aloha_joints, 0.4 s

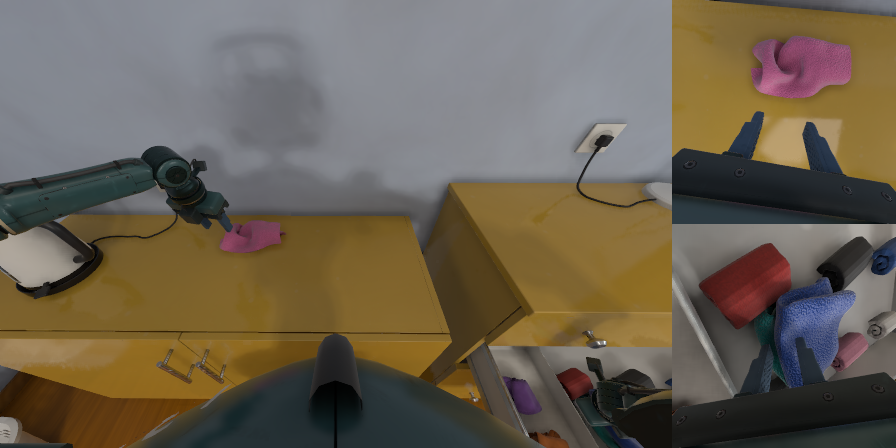R joints 36 66 -117 61 34 -27 62, 194 -678 59, 0 -54 -84, 0 -84 54, 30. L joints 87 56 -94 93 79 -71 29, 544 313 390, 26 0 -97, -16 -99 -4, 50. Torso joints 428. Base. Head 0 43. Camera 112 0 798, 73 0 -68, 0 -100 0
[1.513, 0.980, -1.646, 1.616, 1.370, -1.239, 0.508, 0.46, 0.633, 1.160, -2.044, 1.061, 0.598, -0.473, 1.083, 0.27, 0.428, 0.000, 0.000, 0.000, -0.001, 0.752]

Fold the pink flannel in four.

[1.513, 0.981, -1.646, 1.616, 1.370, -1.239, 0.508, 0.46, 0.681, 1.249, -2.025, 1.224, 0.553, -0.560, 1.080, 0.27, 0.428, 0.000, 0.000, 0.000, 0.000, 0.752]
